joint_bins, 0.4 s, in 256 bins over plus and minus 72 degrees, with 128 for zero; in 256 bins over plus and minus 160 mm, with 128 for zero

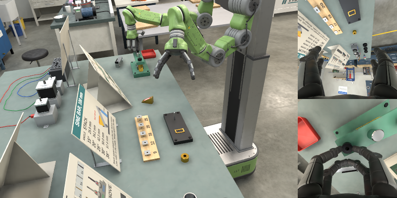R joints 16 5 81 21 129 136 55, 552 -335 123, 0 0 -100, 53 85 0, 20, tips 19 -18 145, 18 18 146, -18 4 140, -18 -4 141. L joints 14 8 52 86 88 149 56, 536 435 285, 30 57 -77, -88 47 0, 126, tips 18 74 147, 18 -74 147, -18 -74 147, -18 74 147. Torso joints 760. Base. Camera 830 1262 737, -18 -82 -54, -96 26 -8

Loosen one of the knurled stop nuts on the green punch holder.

125 127 133 123 129 127 42 10 128 128 128 128 128 128 128 128 128 128 128 128 128 128 130 127 127 129 127 255 128 128 128 128 128 128 128 128 128 128 128 128 125 128 128 128
